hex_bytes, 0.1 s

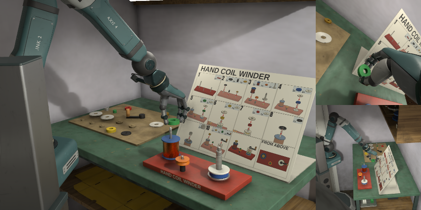R 39 394 1135, -1 100 0, 86 1 51, 38, tips 15 19 124, 24 72 126, 7 71 125. Base. Camera 495, -1 29 96, 100 4 0

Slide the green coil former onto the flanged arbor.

6EC8347B780B801898C30800800800800800800800800800800800800
